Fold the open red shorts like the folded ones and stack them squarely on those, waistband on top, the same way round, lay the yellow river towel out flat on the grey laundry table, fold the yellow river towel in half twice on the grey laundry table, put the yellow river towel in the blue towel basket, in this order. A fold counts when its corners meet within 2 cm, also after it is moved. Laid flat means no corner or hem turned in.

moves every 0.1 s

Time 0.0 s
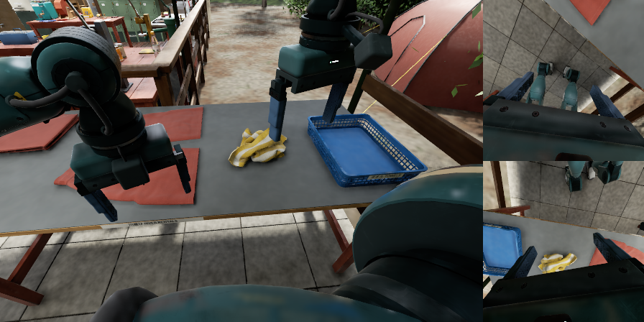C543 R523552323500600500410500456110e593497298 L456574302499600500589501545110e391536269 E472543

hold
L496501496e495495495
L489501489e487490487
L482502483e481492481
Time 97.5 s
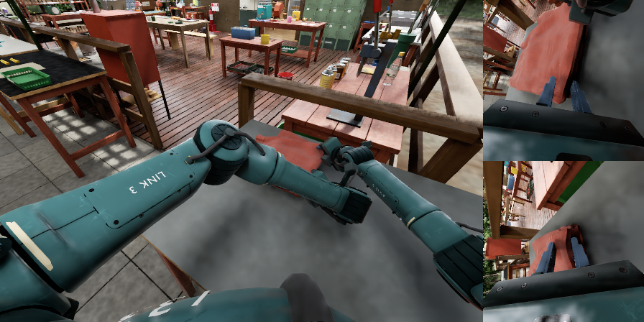C542 R573619397496553585558570459030e585583275 L546620356489557581558570459030e486554313 E515542

R516498488499500497500 L516498487498500497500
R518498487498500497500 L516497486497500496500
R519496485497500496500 L516497484496500494500
R520496484497500495500 L516495483495500492500
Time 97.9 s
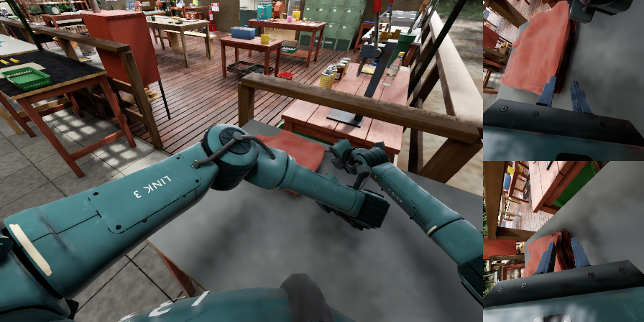C542 R581618391499556583562565457030e592583270 L553619349493562578563564456030e489554310 E515542

R520494483497500495500 L514493482494501491500
R519492483496500495500 L510492483494500491500
R516489484496500495500 L505491484493499492500
R512487486497500495500 L501490484492499493500
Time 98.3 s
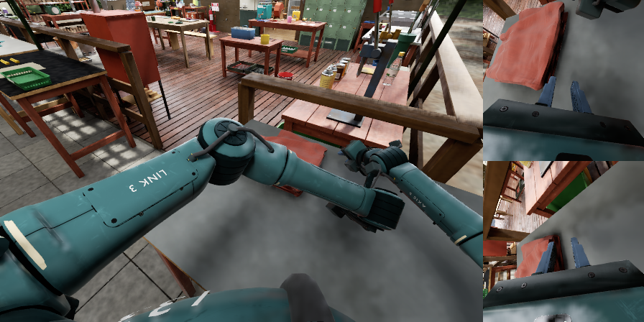C542 R588615383503560580567558453030e599581265 L558616341501569572570551450030e488551312 E515542

R511484487497500495500 L499488484492499493500e486496510
R510482487497500496500 L499487484491499493500
R509480488497500496500 L499486485491499493500
R507479489497500496500e513487496 L499484485492499494500
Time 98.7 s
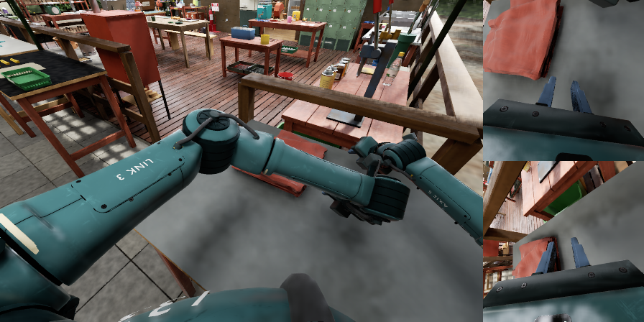C542 R593608377507563577570552451030e604578261 L557611335507578562576536446030e482549316 E515542

R506478491497500496500 L499484485493499494500
R505478491497500496500 L499484487493499495500
R503478492498500497500 L499485488494499495500
R502479494498500497500 L499486489494499495500
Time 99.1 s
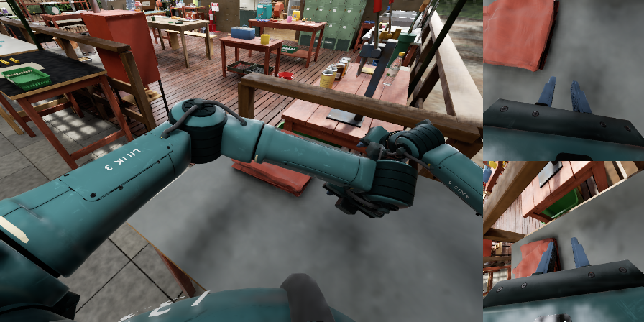C542 R595598373511566574573546449030e609573260 L557604329513583554579525444030e478547319 E515542

R501481495498500498500 L499487490495499496500
R500484496498500498500 L499488492496499497500
R500490498 L499493496
L499498499
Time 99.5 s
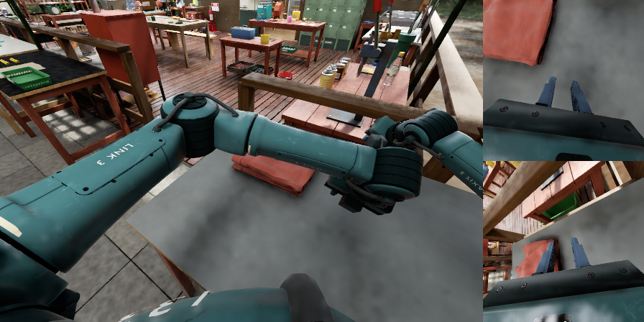C542 R595592372513567573574542448030e610570261 L556599326516585550581518444030e476545320 E515542

hold
hold
R500500500 L492499503500501499500
L484498507500501497500
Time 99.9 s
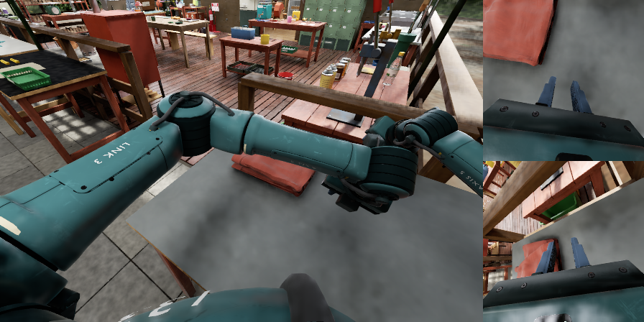C542 R595592372513567573574542448030e609570261 L554599326517585550580517443030e474545321 E515542

L478498511500500496500
L476498512501500496500
L474498514501500496500
L472498515501500495500
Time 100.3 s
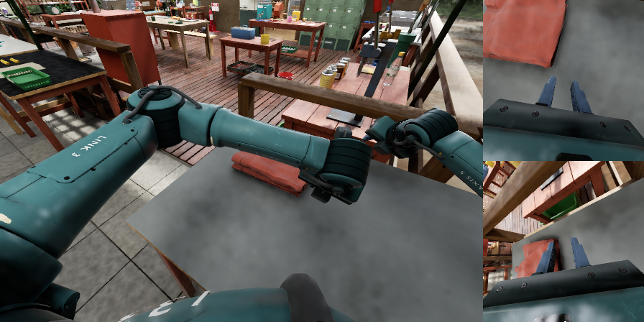C542 R595592372513567573574542448030e610570261 L543598332523583550581512443030e461544326 E515542

L471499517501500495500
L469499519501500495500
L468499521501501494500
L467499522501501494500
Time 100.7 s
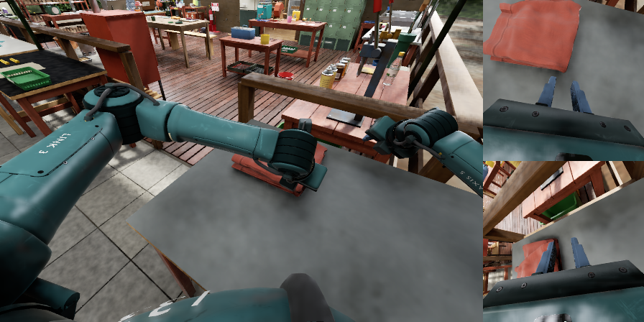C542 R595592372513567573574542448030e610570261 L530597340531580551581506442030e443545328 E515542

L466499523501500493500
L466499525502500493500
L466499527503502494500
L465499529504503494500
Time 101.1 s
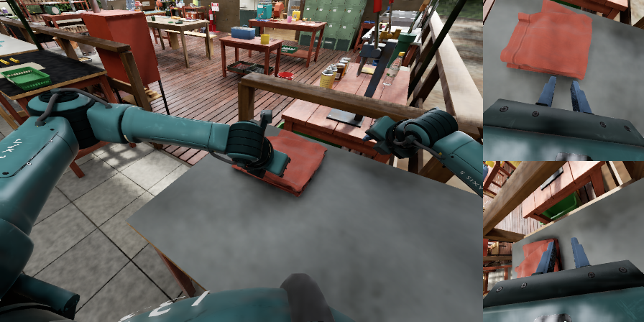C542 R595592372513567573574542448030e610570261 L516597351539576553580500441030e423546326 E515542

L464499531505504494500
L463500533506505495500
L464501535507505495500
L465502537507505495500
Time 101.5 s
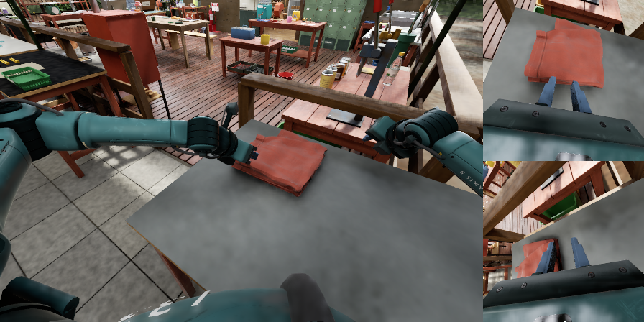C542 R595592372513567573574542448030e610570261 L501597366549567556576499435030e404547319 E515542

L468503538507505495500
L470504537506505495500
L475504536506505494500
L480504536506505494500
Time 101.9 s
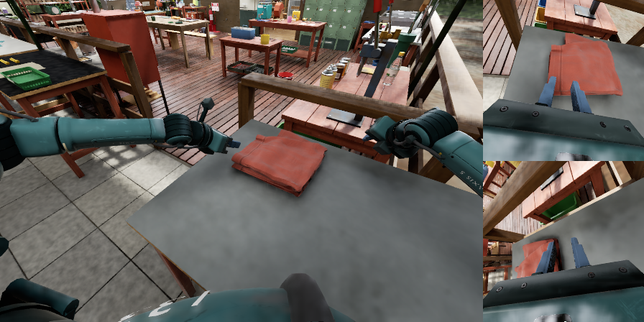C542 R595592372513567573574542448030e610570261 L489599381558558557571499429030e395548314 E515542

L485506534505505495500
L490506531505506495500e511486509
L494506523504505496500e514479512
Re500501500 L498506517503503497500e520473513
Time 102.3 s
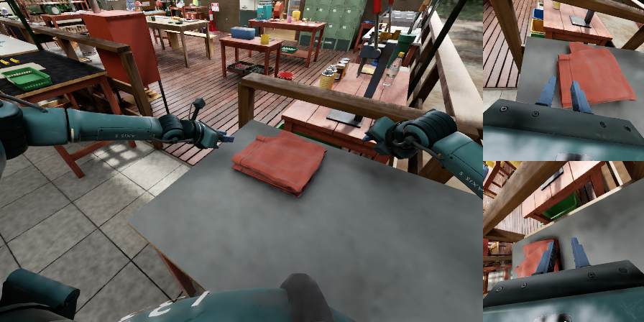C542 R595592372513567573574542448030e610569261 L485603393566551556565499424030e398543316 E515542

L498507514502502498500e528467515
L496505515502502498500e528472513
L494507517502502498500e525487511
L495513521502504497500e524506512
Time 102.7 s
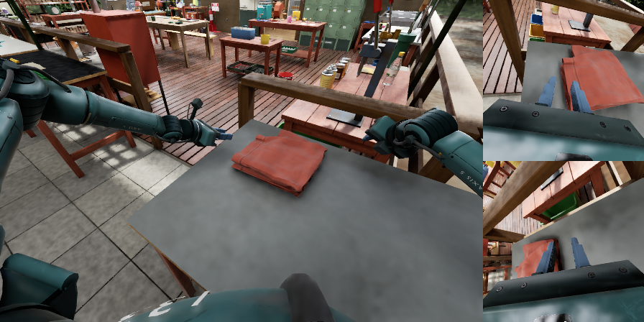C542 R595592372513567573574542448030e610570261 L484604400570546555562499422030e409533322 E515542

L497516525503505497500e524518512
L499518525503505497500e521528510
Re500500500 L500517524503505497500e520533508
L500515521502504497500e519534505
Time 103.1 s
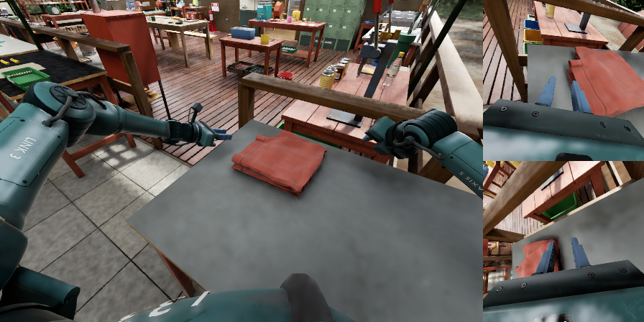C542 R595592372513567573574542448030e610570261 L484611409575542551556500417030e419543326 E515542

L500512517502503497500
L500506509
hold
hold
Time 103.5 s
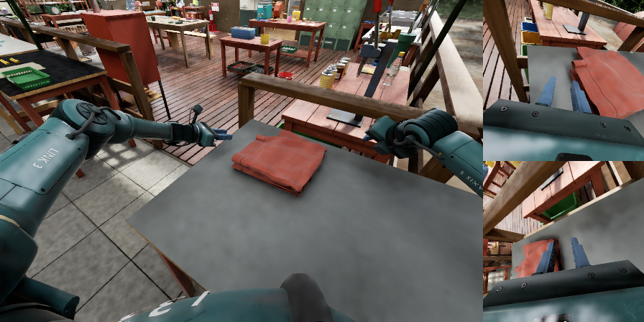C542 R595592372513567573574542448030e610570261 L484614413578539549553500415030e424551326 E515542

hold
hold
hold
L499501501
L499503502
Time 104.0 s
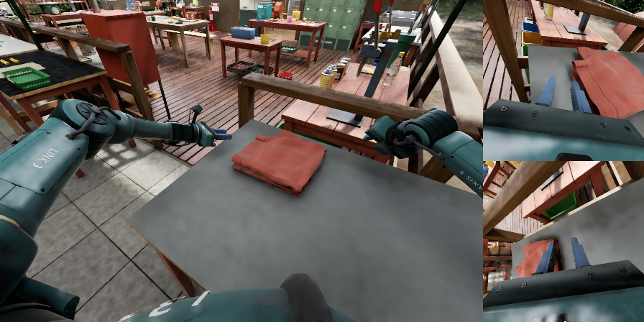C542 R595592372513567573574542448030e610570261 L484614414578539549554500416030e424551326 E515542

L500505503
L499506503500501500500
L499506503e505511499
L499506502e503511499
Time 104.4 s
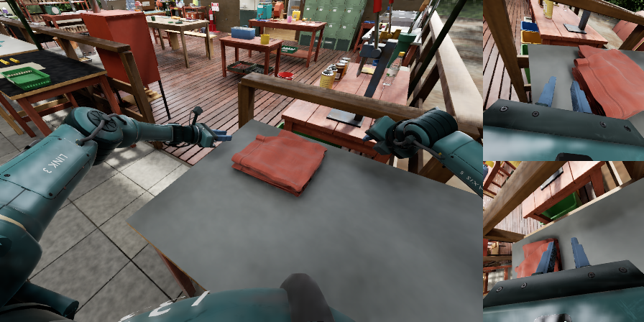C542 R595592372513567573574542448030e610570261 L484616415578539549553500415030e427554326 E515542

L499505503e504510499
L499505503500501500500e506510498
L500505503
L500505503
